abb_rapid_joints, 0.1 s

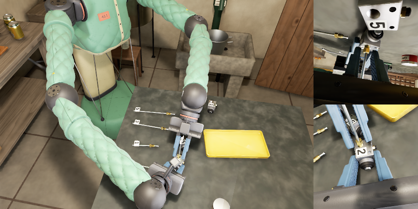R joints 79 36 -68 38 129 -103 84, 988 -407 26, -21 81 -55, 97 24 0, 32. L joints 86 -4 -83 55 89 -46 -11, 976 -379 54, 30 -67 -67, 91 41 0, 20. Torso joints 507. Camera 1232 -762 786, -47 50 -73, 72 69 0
T_ROB_R: MoveAbsJ [79.1,36.4,-68.2,38.3,128.8,-103.0,83.7], vmax, fine, tool0;
T_ROB_R: g_MoveTo 31.7;
T_ROB_L: MoveAbsJ [85.6,-3.8,-82.8,54.8,89.5,-45.8,-10.9], vmax, fine, tool0;
T_ROB_L: g_MoveTo 20.0;
Set_torso [507.4];

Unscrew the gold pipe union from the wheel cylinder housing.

T_ROB_R: MoveAbsJ [79.1,36.3,-68.2,38.1,128.7,-102.9,83.5], vmax, fine, tool0;
T_ROB_R: g_MoveTo 0.9;
T_ROB_L: MoveAbsJ [82.9,-6.4,-75.5,47.2,99.4,-53.9,-35.5], vmax, fine, tool0;
